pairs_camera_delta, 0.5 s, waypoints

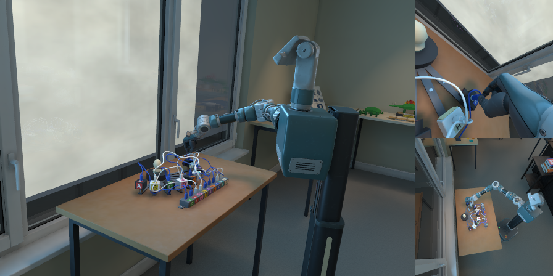R -91 85 1987, 7 91 42, -74 -24 62, 0, tips 22 49 119, 16 58 124, 7 43 65, -10 42 58, -22 40 52. Base. Camera 714, 7 -96 -26

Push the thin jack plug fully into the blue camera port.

position x=-5 y=-1 z=-2 rotation rx=-0.6 ry=+0.1 rz=-0.5 grip=+16 thumb thumb_x=-8 thumb_y=-22 thumb_z=+6 index index_x=-1 index_y=+11 index_z=+2 middle middle_x=-1 middle_y=+0 middle_z=+9 ring ring_x=+0 ring_y=-1 ring_z=+7 little little_x=+0 little_y=-1 little_z=+7 | base forward=+0 left=+0 turn_left=+0.0
